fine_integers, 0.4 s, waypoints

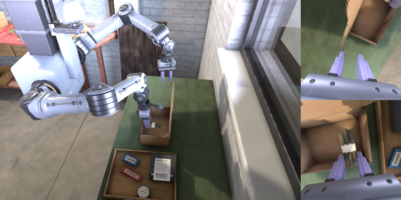R 481 -55 117, 15 -1 -99, 0 -100 1, 33. L 560 190 239, 6 -16 -99, -97 -24 -2, 33. Base. Camera 586 -842 1000, -9 74 -67, 99 11 0
48137,-5456,11712,31218,-61,2369,3282,56037,19037,23944,23974,-18768,2159,3296,0,0,0

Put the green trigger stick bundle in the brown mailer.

50477,504,5046,31302,53,2417,2905,60113,18567,23479,21559,-21145,1283,3296,-10,-2,2
